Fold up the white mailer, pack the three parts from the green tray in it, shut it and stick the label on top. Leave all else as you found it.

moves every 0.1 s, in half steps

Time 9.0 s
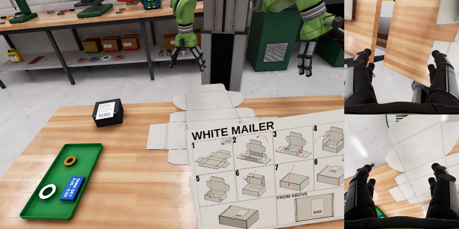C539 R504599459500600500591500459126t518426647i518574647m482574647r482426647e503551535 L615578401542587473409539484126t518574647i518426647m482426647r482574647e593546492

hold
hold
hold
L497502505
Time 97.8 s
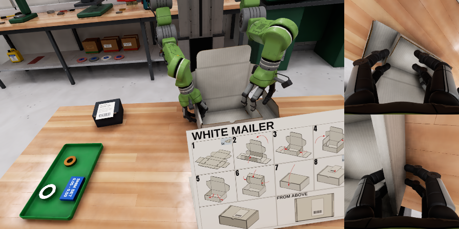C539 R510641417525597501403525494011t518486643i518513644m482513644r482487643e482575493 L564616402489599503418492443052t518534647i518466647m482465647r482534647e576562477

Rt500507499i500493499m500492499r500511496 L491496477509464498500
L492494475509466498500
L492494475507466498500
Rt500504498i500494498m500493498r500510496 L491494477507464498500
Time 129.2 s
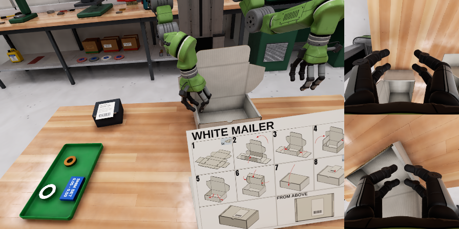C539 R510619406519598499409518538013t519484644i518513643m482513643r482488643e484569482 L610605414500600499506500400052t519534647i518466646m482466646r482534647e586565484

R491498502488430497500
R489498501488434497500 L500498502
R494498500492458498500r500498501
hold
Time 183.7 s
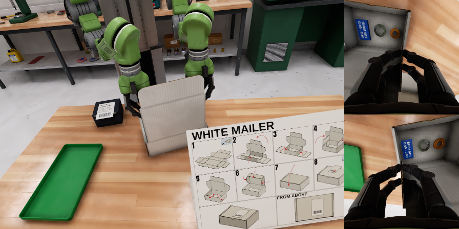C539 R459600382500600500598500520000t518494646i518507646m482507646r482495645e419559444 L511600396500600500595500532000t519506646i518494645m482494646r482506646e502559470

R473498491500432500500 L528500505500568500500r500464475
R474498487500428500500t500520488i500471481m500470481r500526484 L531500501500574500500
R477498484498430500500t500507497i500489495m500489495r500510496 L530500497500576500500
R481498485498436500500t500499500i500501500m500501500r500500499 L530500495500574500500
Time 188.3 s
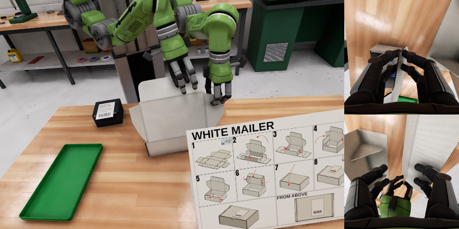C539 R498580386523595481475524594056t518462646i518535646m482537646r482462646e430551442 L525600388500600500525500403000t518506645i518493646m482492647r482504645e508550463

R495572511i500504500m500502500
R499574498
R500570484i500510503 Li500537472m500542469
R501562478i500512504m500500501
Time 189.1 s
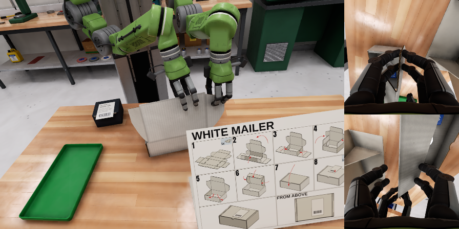C539 R499594384523596482475523594066t518462646i518545647m482538647r482462646e428557444 L525600388500600500526500403000t519506645i518493646m482493647r482505645e508550462

R495436511i500495500
R501428494i500493500
R504426483i500493499
R499430481t500503500i500498499m500497500r500502500 L500500502t500481489i500530481m500532479r500472483
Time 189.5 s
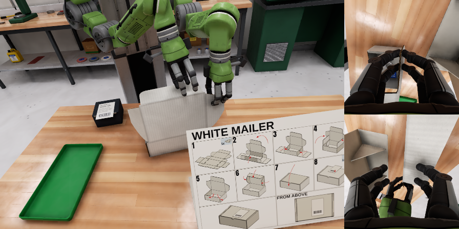C539 R499578384523596482475524594060t518462646i518539647m482538647r482462646e431553441 L525599388500600500526500403000t519506645i518493646m482494647r482506645e508549462

R462456478t500505500i500495499m500495500r500505500 L500500508t500493497i500511495m500512495r500490496
R423484477i500495500m500495500 L499498514t500501500i500499500m500499500r500501500
R403498478t500504500m500496500r500505500 L497496522t500501500i500499500
R401500477t500501500i500499500m500499500r500501500 L496496524t500502500i500499500m500498500r500501500
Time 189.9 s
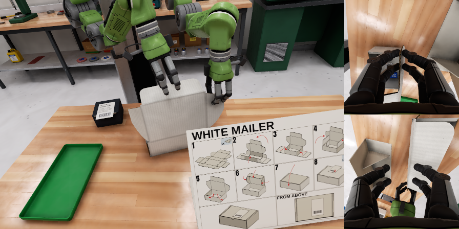C539 R486575379523595482475524594051t518467646i518534647m482533647r482467646e426551441 L526600390500600500526500403001t519507646i518491647m482492647r482508646e507549465

R401502475t500506499i500493499m500492499r500507499 L498498518t500502499i500499499m500498499r500501499
R404504472t500501500i500498500m500499500r500501500 L500494506500500502500t500506500i500495499m500493499r500505499
R408504473t500504499i500494499m500494499r500505499 L509470498498502510500t500512501i500489499m500488500r500511499
R412508474502498500500t500498501i500501501m500503501r500498501 L517446496495504519500t500517501i500481499m500483500r500519499
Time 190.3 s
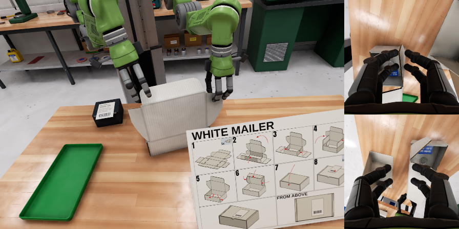C539 R465575373524595482475524594044t518470646i518531646m482529646r482470646e417552444 L526597392497600499525500403012t519513646i518486646m482486646r482514646e508549466

R421514476504494499500m500502500 L523450489494508523500t500519501i500482500m500482500r500519500
R433524479509490498500 L525470482492512523500t500512500r500513501
R450536479516484496500t500499500i500501500 L525496473491516520500r500506501
R464546481518478492500m500501500 L523520473491520520500t500502500
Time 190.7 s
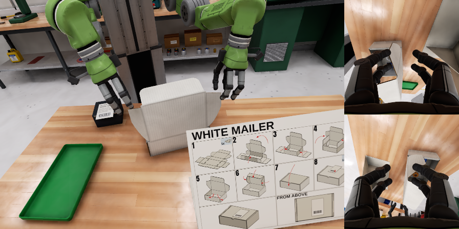C539 R450582368528596493467517593047t518469647i518532647m482531646r482469647e414551442 L531591387479598494515497401047t519531646i518468646m482469647r482532647e514544461

R471554483518478492500 L516544479489520520500
R477562486516482492500 L507554487487518519500
R485570492512486495500 L500538498491512512500
R490572498507492498500
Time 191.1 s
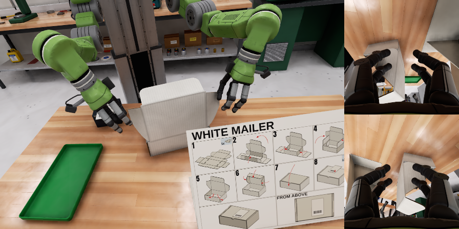C539 R447594365533594507456509589047t518468647i518532647m482532646r482469647e412553435 L533600384467594492505493400048t519532647i518468646m482469646r482532647e519547459

R495548503502496499500
L497498503
hold
R500498502
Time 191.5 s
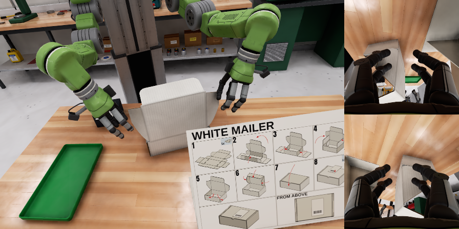C539 R446600365534594509455508589047t518468647i518532647m482532646r482469647e412555435 L532600384467594491505492400048t519532647i518468646m482469646r482532647e519547459

hold
hold
L500500502
R501498502
hold
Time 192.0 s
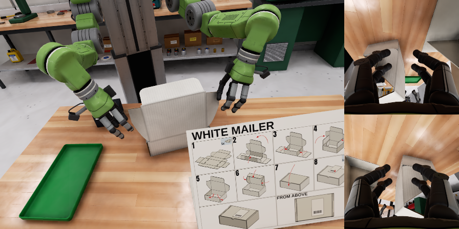C539 R446600365533594508455508589047t518468647i518532647m482532646r482469647e412555435 L532600384467594491505492400048t519532647i518468646m482469646r482532647e519548459

hold
hold
R509504529500502500500 L491504518500502500500
R519508554500504500500 L479506534500504500500
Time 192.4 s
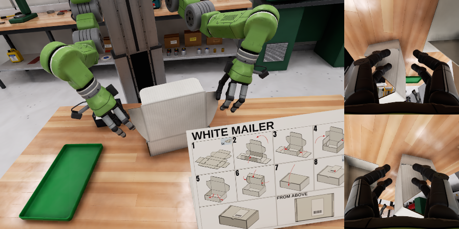C539 R448601368533594508456508589047t518468647i518532647m482532646r482469647e412555437 L531601386467594492504492400048t519532647i518468646m482469646r482532647e518548460

R524508553 L466506537500504500500
R526502537 L459502531
R525502523 L457502522m500499500
R525502517 L457502514
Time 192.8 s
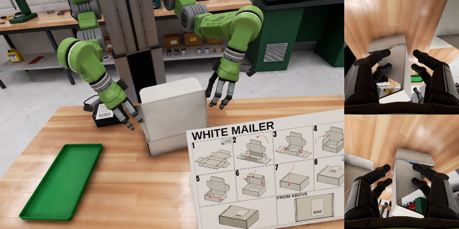C539 R453602376533594508456508589047t518468647i518532647m482532646r482469647e412558444 L523601392467594491502492400048t519532647i518468646m482469646r482532647e513551467

R525502515 L460502504
R521502516 L464502503
R509504529 L472506522
R496510542 L480510540m500498501
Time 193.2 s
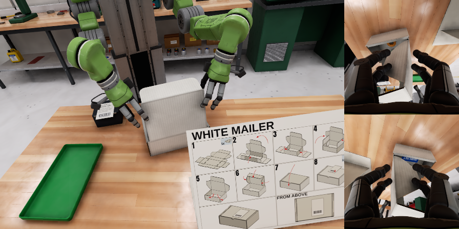C539 R456603380533594508456508589047t518468647i518532647m482532646r482469647e412559446 L516603394467594492502492400048t519532647i518468646m482469646r482532647e510553470

R490518549 L485518550
R488526548 L488526548
R489532543 L490532541
R491538535 L491538535
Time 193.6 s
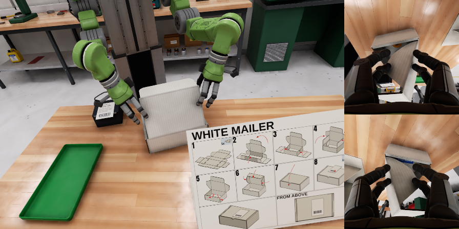C539 R454609389534594508456509590047t518468647i518532647m482533647r482466647e409561456 L514608404467594491502492400048t519532647i518468646m482467647r482534647e507557479

R491542529 L497542530r500498500
R490540522m500498500r500503500 L500540525m500502500r500497500
R492524515 L500524516
R496510507r500504500 L500510508m500503499r500496500
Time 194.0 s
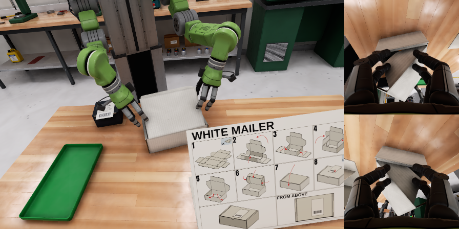C539 R453615393534594508456509589047t518468647i518532647m482532647r482466647e408563461 L514615408467594491502492400048t519532647i518468646m482466647r482534647e505560484

Lm500504499
Rm500498500r500505499 Lr500495500
L501496502t500504500i500497500m500500499r500498500
R497506503r500506499 L509476506t500509500i500491500m500493499r500505500
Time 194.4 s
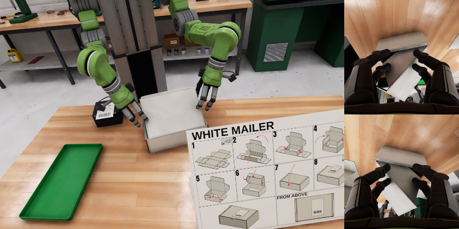C539 R452615393534594508456509589047t518468647i518532647m482533647r482466646e408563461 L514615408467594492502492400049t519532647i518468646m482467647r482534647e505560484

R494512507m500497500 L515458514502498499500t500514500i500486500m500485499r500513500
R494518509500498502500r500506500 L510464527503492495500t500517500i500482500m500478499r500519500
R492518508 L496482540506488491500t500516500i500483500m500480500r500519500
R494512507r500506500 L488494547509486488500m500489500
